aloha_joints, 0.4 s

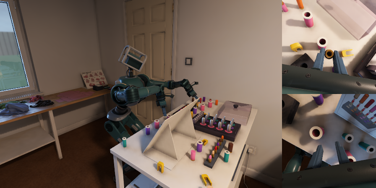R joints 114 48 -104 129 -85 76 55, 376 -141 96, 19 8 -98, 41 -91 0, 33. L joints 76 36 -65 98 41 -95 -112, 602 203 115, 61 20 -76, 31 -95 0, 22. Torso joints 249. Base. Camera 649 -1223 603, -38 88 -30, 92 39 -3
[1.323, 0.621, -1.138, 1.706, 0.722, -1.654, -1.952, 0.20, 1.990, 0.837, -1.819, 2.248, -1.487, 1.332, 0.967, 0.30, 0.249, 0.000, 0.000, 0.000]

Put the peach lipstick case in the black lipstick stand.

[1.198, 0.895, -1.097, 2.010, 0.779, -1.588, -1.963, 0.11, 1.990, 0.837, -1.819, 2.248, -1.487, 1.332, 0.967, 0.30, 0.249, 0.000, 0.000, 0.000]
